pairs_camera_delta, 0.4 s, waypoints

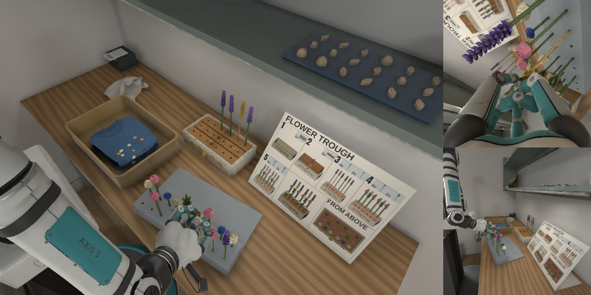R -55 182 662, 36 -26 89, -90 -33 27, 18, tips 0 -7 145, -10 3 116, 12 18 146, -13 18 145, 21 7 90. Base. Camera 847, 2 -65 -76

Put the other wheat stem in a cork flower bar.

position x=+3 y=-3 z=-2 rotation rx=+0.4 ry=+0.1 rz=+0.4 grip=-15 thumb thumb_x=+0 thumb_y=+7 thumb_z=-5 index index_x=-2 index_y=+1 index_z=-4 middle middle_x=-2 middle_y=-4 middle_z=-2 ring ring_x=+2 ring_y=-4 ring_z=-1 little little_x=-1 little_y=+0 little_z=+3 | base forward=-1 left=-1 turn_left=+0.0
